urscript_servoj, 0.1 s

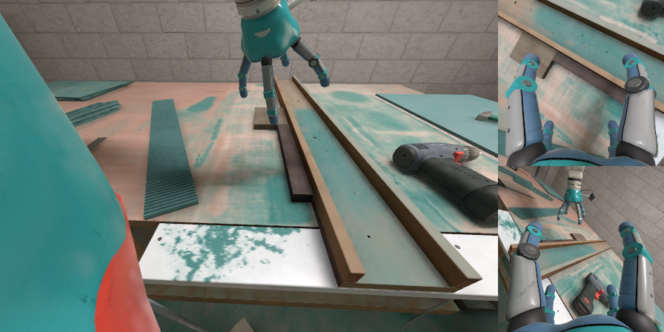R joints 22 50 -25 119 118 -41 41, 399 -111 215, 16 98 -10, 98 -17 -14, 126, tips 0 -73 123, 72 0 123, 0 72 123, -72 0 123. L joints 69 77 -69 140 -123 80 22, 410 276 165, 51 4 -86, 44 -87 21, 126, tips 0 76 121, 76 0 121, 0 -76 121, -76 0 122. Torso joints 496. Camera 135 64 243, 54 58 -61, 74 -68 0
servoj([0.3780, 0.8762, -0.4400, 2.0689, 2.0606, -0.7170, 0.7081]) # right
rq_move(0) # right
set_thumb([0.000, -0.073, 0.123]) # right
set_index([0.072, 0.000, 0.123]) # right
set_middle([0.000, 0.072, 0.123]) # right
set_ring([-0.072, 0.000, 0.123]) # right
servoj([1.2044, 1.3460, -1.2076, 2.4463, -2.1453, 1.3974, 0.3920]) # left
rq_move(0) # left
set_thumb([0.000, 0.076, 0.121]) # left
set_index([0.076, 0.000, 0.121]) # left
set_middle([0.000, -0.076, 0.121]) # left
set_ring([-0.076, 0.000, 0.122]) # left
set_torso([0.496])

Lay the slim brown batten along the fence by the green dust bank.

servoj([0.3787, 0.8767, -0.4403, 2.0693, 2.0600, -0.7164, 0.7090]) # right
servoj([1.2475, 1.3667, -1.2114, 2.4811, -2.1037, 1.4419, 0.3476]) # left
set_thumb([0.000, 0.076, 0.122]) # left
set_middle([0.000, -0.075, 0.121]) # left
